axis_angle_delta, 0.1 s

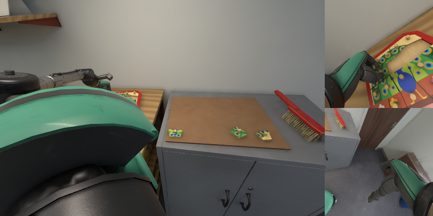R 320 -301 1204, -1 0 -100, 100 0 -1, 96, tips 15 -12 123, 21 106 124, 4 106 125, -13 107 122, -28 104 102. L 127 855 936, 2 1 -100, -53 -85 -2, 1, tips 15 -35 125, 16 -58 126, 7 -44 67, -10 -41 60, -21 -40 54. Base. Head 60 35. Camera 79 76 1359, 36 71 -60, 86 -50 -7

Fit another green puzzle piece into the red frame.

right position: 0.0 0.0 0.0; thumb: 0.0 0.0 0.0; index: 0.0 0.0 0.0; ring: 0.0 0.0 0.0
left position: -0.1 0.0 0.0; gripper: 0.3; thumb: 0.0 0.1 0.0; index: 0.0 -0.1 0.0; middle: 0.0 0.0 0.0; ring: 0.0 0.0 0.0; little: 0.0 0.0 0.0
base: 0.0 0.0 0.0
head: -0.1 0.0
